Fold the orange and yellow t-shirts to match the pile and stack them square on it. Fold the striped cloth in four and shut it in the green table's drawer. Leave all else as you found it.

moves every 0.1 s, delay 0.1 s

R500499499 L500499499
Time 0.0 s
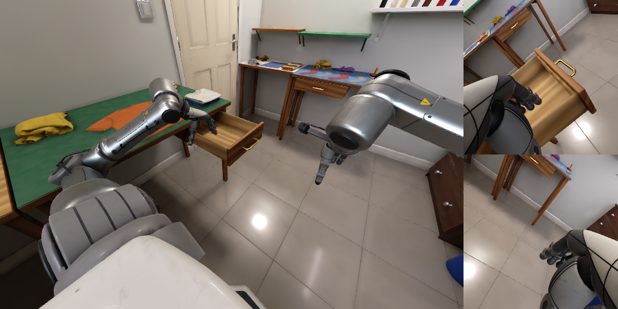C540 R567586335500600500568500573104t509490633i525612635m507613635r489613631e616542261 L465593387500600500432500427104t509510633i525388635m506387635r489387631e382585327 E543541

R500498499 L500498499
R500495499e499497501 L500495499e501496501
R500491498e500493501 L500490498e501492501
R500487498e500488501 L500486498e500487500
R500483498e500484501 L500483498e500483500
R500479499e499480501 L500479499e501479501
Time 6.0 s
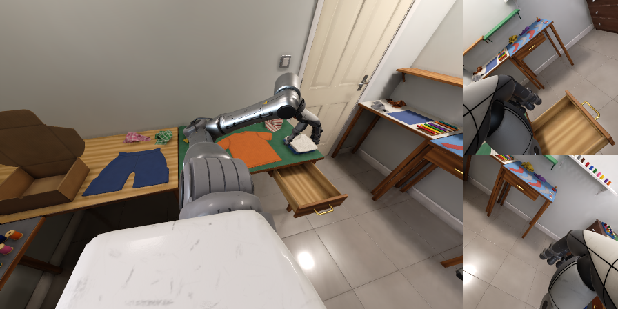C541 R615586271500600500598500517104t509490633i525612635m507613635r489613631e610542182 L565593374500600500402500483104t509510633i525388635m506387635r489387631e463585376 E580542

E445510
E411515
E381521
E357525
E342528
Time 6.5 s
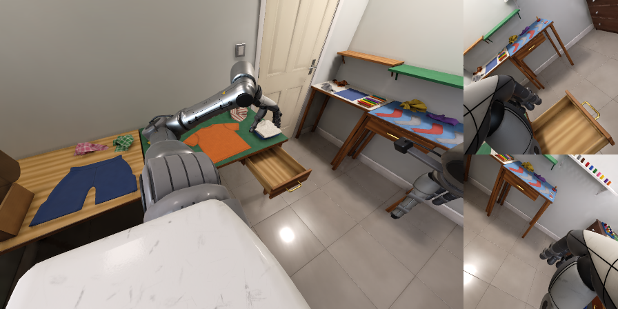C544 R598584305500600500589500546104t509490633i525612635m507613635r489613631e619541218 L520592389500600500411500454104t509510633i525388635m506387635r489387631e422584360 E563545

E337529
E343527
E359525
E384520
E417515
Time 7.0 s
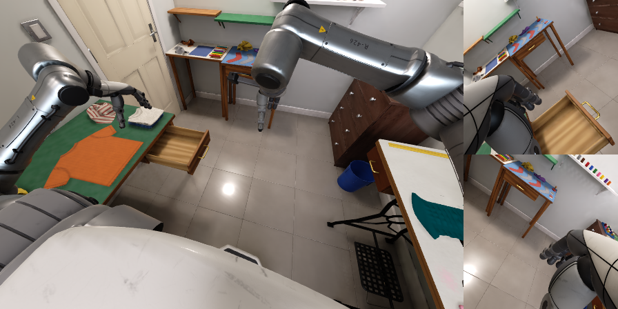C552 R513582359500600500529500596104t509490633i525612635m507613635r489613631e590538314 L398589359500600500471500404104t509510633i525388635m506387635r489387631e351582269 E517553

hold
hold
hold
hold
hold
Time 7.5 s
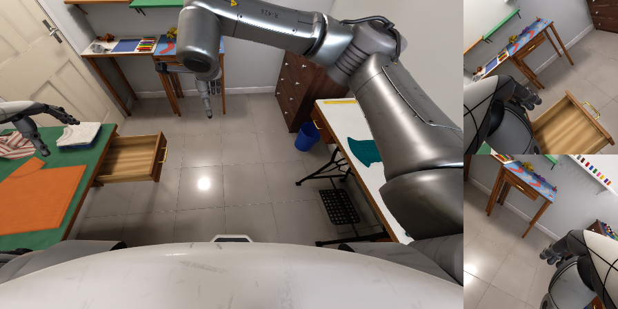C555 R476581359500600500500500600104t509490633i525612635m507613635r489613631e563537338 L366588327500600500500500400104t509510633i525388635m506387635r489387631e346581228 E500556

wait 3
B502500504
B506500510
B511500517
B515499524
B518499531
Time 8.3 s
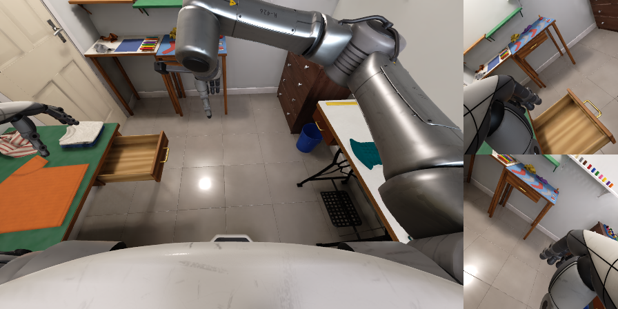C555 R476581359500600500500500600104t509490633i525612635m507613635r489613631e563537339 L366588327500600500500500400104t509510633i525388635m506387635r489387631e346581228 E500556

B522500537
B526500543
B530500549
B533500555
L501499500 B536500560
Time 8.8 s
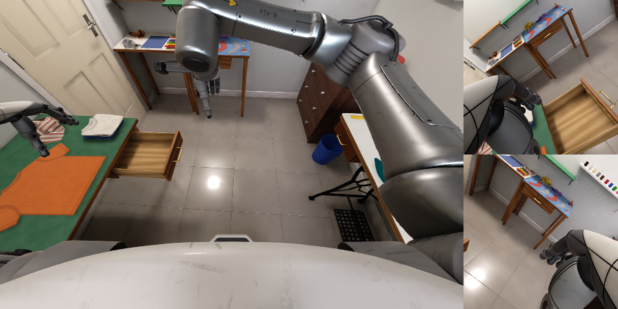C555 R476581359500600500500500600104t509490633i525612635m507613635r489613631e560537342 L366588327500600500500500400104t509510633i525388635m506387635r489387631e346581227 E500556

B539500565
B542501570
B544501574
B546501578
B548501581
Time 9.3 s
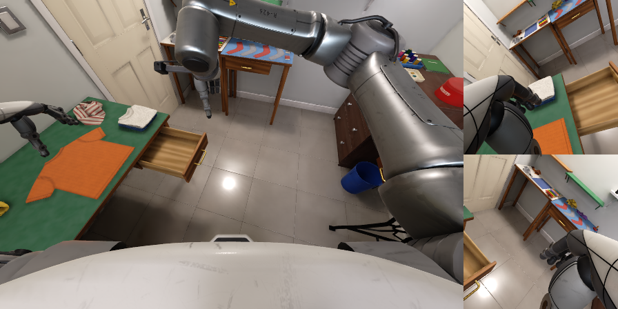C555 R476581359500600500500500600104t509490633i525612635m507613635r489613631e559537343 L366588327500600500500500400104t509510633i525388635m506387635r489387631e346581226 E500556

B550501584
B552501587
B553502589
B554502589
B554502590
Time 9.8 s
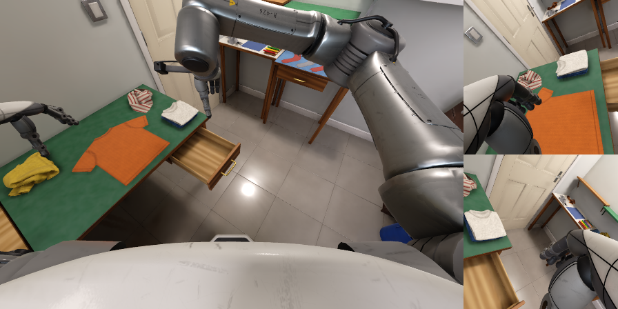C555 R476581359500600500500500600104t509490633i525612635m507613635r489613631e562537338 L366588327500600500500500400104t509510633i525388635m506387635r489387631e346581227 E500556

B555502591
B554502591
B554502590
B553501589
B552501587
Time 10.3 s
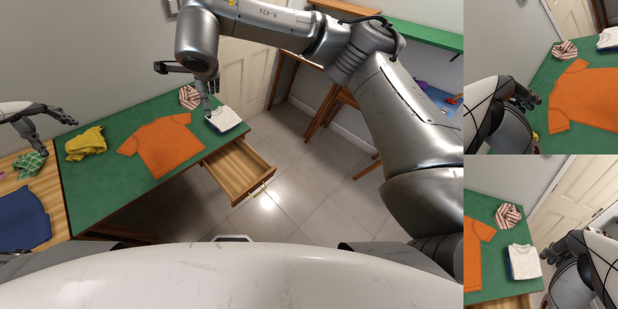C555 R476581359500600500500500600104t509490633i525612635m507613635r489613631e562537338 L366588327500600500500500400104t509510633i525388635m506387635r489387631e346581227 E500556

B550501584
B549502582
B547501579
B545501575
B542501571
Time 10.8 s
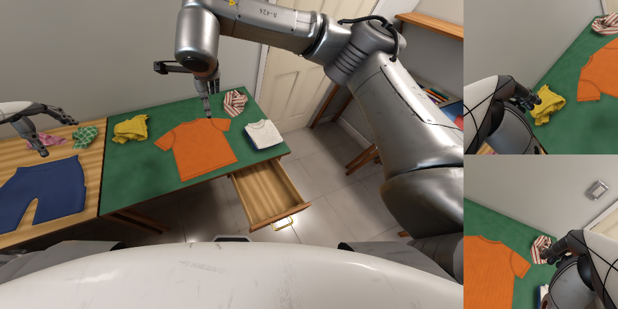C555 R476581359500600500500500600104t509490633i525612635m507613635r489613631e563537338 L366588327500600500500500400104t509510633i525388635m506387635r489387631e346581227 E500556

B540501567
B537500562
B534500556
B530500550
B527500545
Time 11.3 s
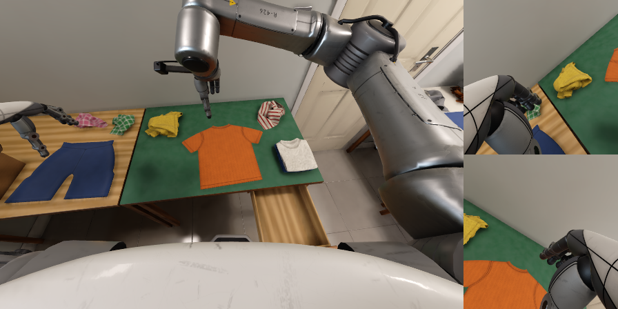C555 R476581359500600500500500600104t509490633i525612635m507613635r489613631e563537338 L366588327500600500500500400104t509510633i525388635m506387635r489387631e347581227 E500556

B523499539
B519499533
B515500526
B512500519
B508500512
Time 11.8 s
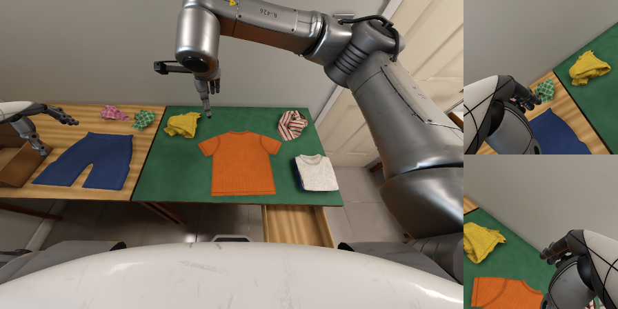C555 R476581359500600500500500600104t509490633i525612635m507613635r489613631e563537338 L366588327500600500500500400104t509510633i525388635m506387635r489387631e346581227 E500556

hold
hold
hold
hold
hold
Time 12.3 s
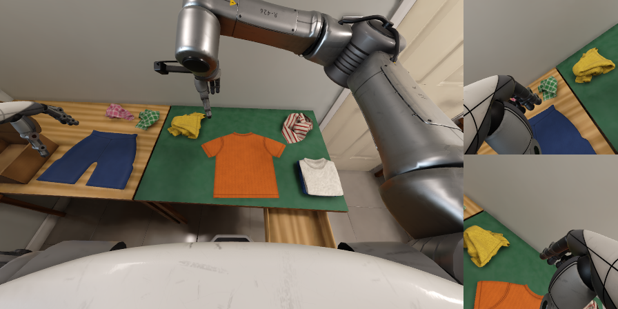C555 R476581359500600500500500600104t509490633i525612635m507613635r489613631e563537338 L366588327500600500500500400104t509510633i525388635m506387635r489387631e346581227 E500556

hold
R501500499
R498502495498500503500
R493507490494501507500e501508500
R487512484490502512500e500515501
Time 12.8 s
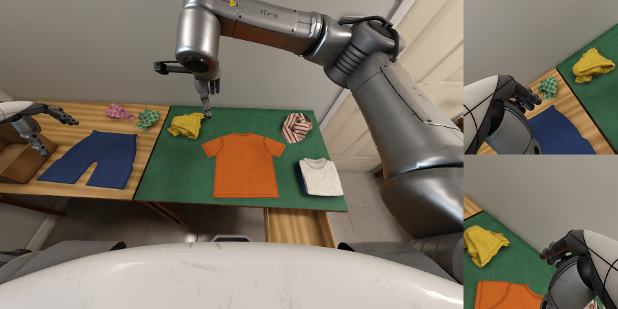C555 R475581359499600499500501600104t509490633i525612635m507613635r489613631e563538338 L366588327500600500500500400104t509510633i525388635m506387635r489387631e347581227 E500556

R481516477485503517500e504524501
R475517469479505522500e504532499
R470518462473508527500e506539498
R465509458467512532500e507544495
R464501455460516535500e509553492
